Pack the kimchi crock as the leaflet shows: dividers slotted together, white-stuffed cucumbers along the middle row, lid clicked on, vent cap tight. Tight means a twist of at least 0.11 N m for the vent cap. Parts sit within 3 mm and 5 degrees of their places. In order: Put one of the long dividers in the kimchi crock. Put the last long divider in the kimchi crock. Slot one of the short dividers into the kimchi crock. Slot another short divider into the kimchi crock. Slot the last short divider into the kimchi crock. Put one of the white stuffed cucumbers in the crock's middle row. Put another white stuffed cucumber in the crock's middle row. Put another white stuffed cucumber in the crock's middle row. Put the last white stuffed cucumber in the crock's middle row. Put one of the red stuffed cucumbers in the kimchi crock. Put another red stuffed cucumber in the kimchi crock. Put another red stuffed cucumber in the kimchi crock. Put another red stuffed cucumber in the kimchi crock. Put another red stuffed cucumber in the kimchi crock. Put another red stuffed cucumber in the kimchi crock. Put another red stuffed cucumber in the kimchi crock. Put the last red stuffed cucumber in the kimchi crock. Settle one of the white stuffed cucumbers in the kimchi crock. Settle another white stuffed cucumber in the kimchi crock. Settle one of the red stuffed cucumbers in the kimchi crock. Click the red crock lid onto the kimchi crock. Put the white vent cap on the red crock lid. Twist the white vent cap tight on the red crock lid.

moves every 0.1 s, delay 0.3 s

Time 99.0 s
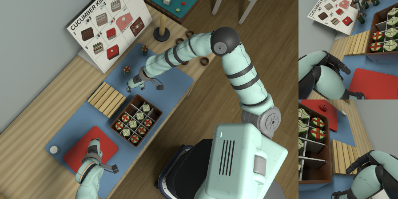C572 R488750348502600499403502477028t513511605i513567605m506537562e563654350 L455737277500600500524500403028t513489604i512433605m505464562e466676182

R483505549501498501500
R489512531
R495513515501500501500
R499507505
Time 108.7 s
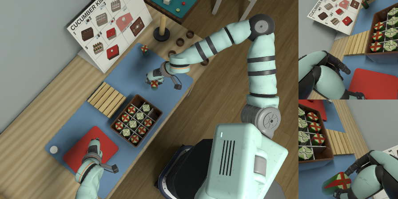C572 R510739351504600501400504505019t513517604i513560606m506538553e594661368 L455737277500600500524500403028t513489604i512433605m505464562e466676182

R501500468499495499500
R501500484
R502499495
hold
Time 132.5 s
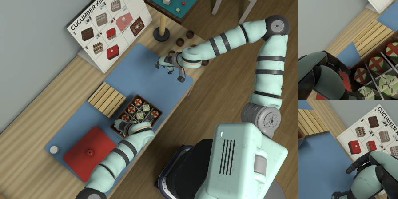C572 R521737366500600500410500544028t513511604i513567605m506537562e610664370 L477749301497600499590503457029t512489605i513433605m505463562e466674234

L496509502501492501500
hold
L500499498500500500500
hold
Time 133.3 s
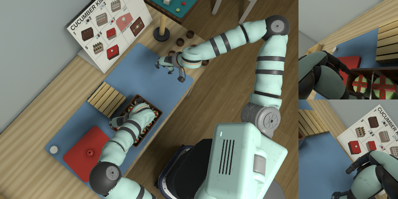C572 R521737366500600500410500544028t513511604i513567605m506537562e610665370 L471753305494600499599507515028t512489605i513433605m505463562e475672249

L501504499t500497500i500503500
L501504499t500499500i500499500
L500504498
L500505498i500499500
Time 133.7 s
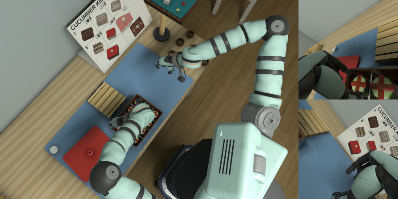C572 R521737366500600500410500544028t513511604i513567605m506537562e610665370 L471754305494600499599507515025t513487605i513436605m505463562e475673250

L501505499
L501503499
hold
hold
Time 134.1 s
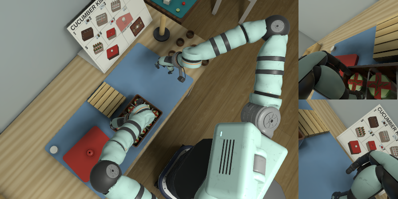C572 R521737366500600500410500544028t513511604i513567605m506537562e610665370 L471757305494600499599507515024t513486605i513435605m505463562e475675250

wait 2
Lt500497500i500503500
Lt500495500i500505500
Lt500494500i500505500
Lt500495500i500501500
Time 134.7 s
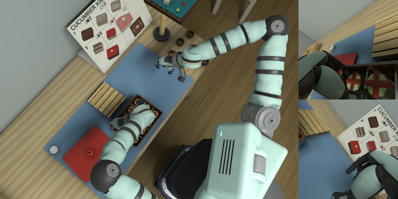C572 R521737366500600500410500544028t513511604i513567605m506537562e610665370 L471758305494600499599507515024t513486605i513435605m505463562e475675251

Lt500497499i500504499
Lt500493498i501509498m500500498
Lt501491498i502512498m500500497
Li502510498
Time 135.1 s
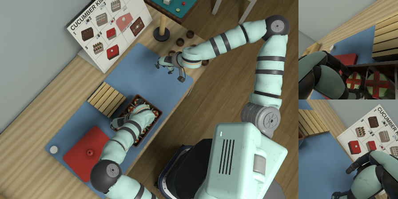C572 R521737366500600500410500544028t513511604i513567605m506537562e610665370 L471758305493600499599507515020t513482605i512437606m505463562e475675251

Lt501490498m500500497
L500497499m500500497
L500496498
L499496497
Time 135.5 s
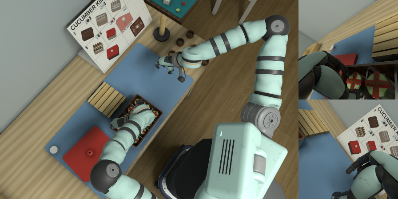C572 R521737366500600500410500544028t513511604i513567605m506537562e610665370 L471758305494600499599507515018t513482604i513439605m506463559e475675251

L498497497i500509498m500500497
L499500497
L500502498
Lm500499498
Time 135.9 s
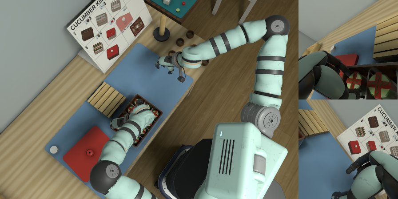C572 R521737366500600500410500544028t513511604i513567605m506537562e610665370 L471757305493600499599507515018t513482604i514439605m506463557e474675250

hold
hold
Lt501495499i501505499
Lt500499500i500501500m500501501
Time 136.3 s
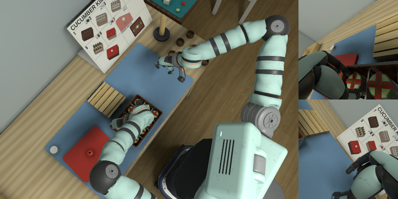C572 R521737366500600500410500544028t513511604i513567605m506537562e610665370 L471758305494600499599507515018t513482604i512439605m506462553e474675250

Lt500501500i500499500
Lt500502500i500498500
Lt500502500i500498500
Lt500503500i500498500
Lt500504500i500495500m500500503
Lt500504500i500494500m500500505
Li500494500m500500505
Li500494500m500500505
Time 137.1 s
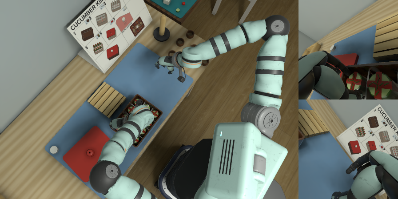C572 R521737366500600500410500544028t513511604i513567605m506537562e610665370 L471758305493600499599507515022t513485604i513437605m506463554e474675250

Li500494500m500500504
L499499498i500493500
hold
Li499493500
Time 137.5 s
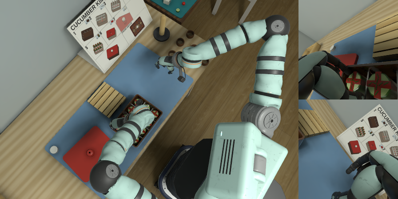C572 R521737366500600500410500544028t513511604i513567605m506537562e610665370 L471758305493600499599507515027t513488604i513435605m506463559e474675250

L499494498500502500500i499492500
L499483498500505500500
L493477493500513500500i499492500
L483480483499527499500i499496500
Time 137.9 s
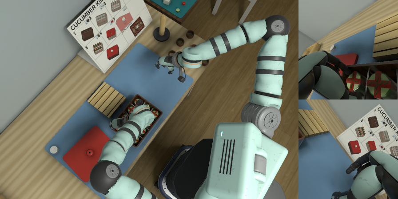C572 R521737366500600500410500544028t513511604i513567605m506537562e610665370 L471758305493600499599507515027t513488604i513434605m506463562e474675250

L475487475499537498500i500504500
L470495471499541498500i500506500
L468500471499542498500
L469502471499543498500
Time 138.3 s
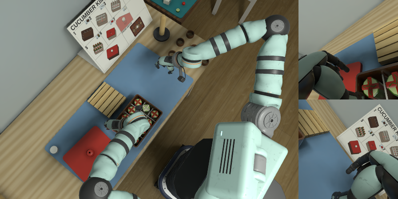C572 R521737366500600500410500544028t513511604i513567605m506537562e610665370 L466750301494600500599505484031t513489604i512426605m506463562e469672239

L470502471499541498500
L471501472499538498500
L471501474500535498500
L473509477501528498500
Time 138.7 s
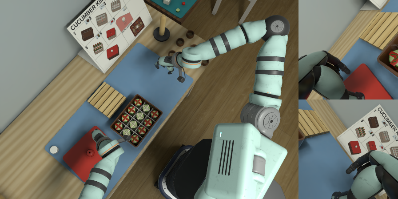C572 R521737366500600500410500544028t513511604i513567605m506537562e610665370 L453750288498600500570501429028t513489604i512432605m506463562e460680205

L477518481501520499500
L486523488500512500500
L496522496e497510504
L501513499500501500500e497506507
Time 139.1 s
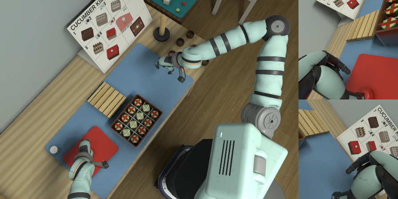C572 R521737366500600500410500544028t513511604i513567605m506537562e610665370 L441754277500600500530500405028t513489604i512432605m506463562e462682188

Le499501503
hold
L501498500
L501500500t500498500i500502500
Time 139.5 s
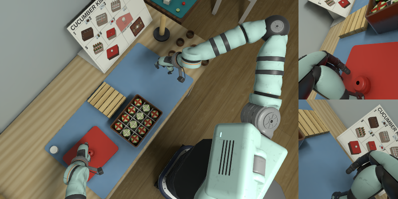C572 R521737366500600500410500544028t513511604i513567605m506537562e610665370 L438762275500600500523500403028t513489604i512432605m506463562e461687188

L501508500t500496500i500505500
L501517500t500496500
L501515500t500496500i501505500
L501508499t500496500i501505500
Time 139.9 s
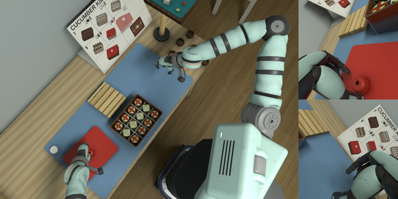C572 R521737366500600500410500544028t513511604i513567605m506537562e610665370 L438762275500600500523500403028t513489604i512433605m506463562e461687189

L501503499t500496500i501500500
Lt500496500i500499500
Lt501491498i501510498m500500499
Lt501479494i502522494m500500497
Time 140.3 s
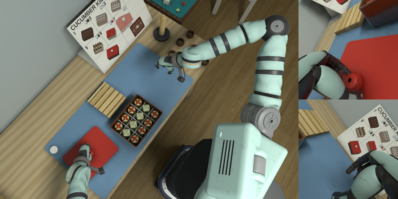C572 R521737366500600500410500544028t513511604i513567605m506537562e610665370 L438768276500600500523500403021t513484605i513438605m506463562e460690190

Lt503469489i504532488
L501497500m500500497
L502488499t503469488i504531488m500500497
L502477499
L501466500m500500497
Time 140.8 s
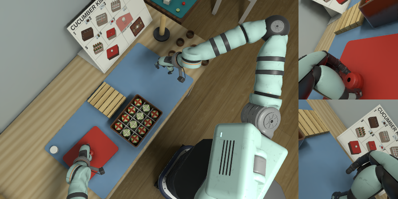C572 R521737366500600500410500544028t513511604i513567605m506537562e610665370 L438768276500600500523500403017t513481604i513439605m506463560e460690190

L502458501
L508456505500499500500
L516458510t506470488i501531487m500500498
L528473518500498500500e501484511
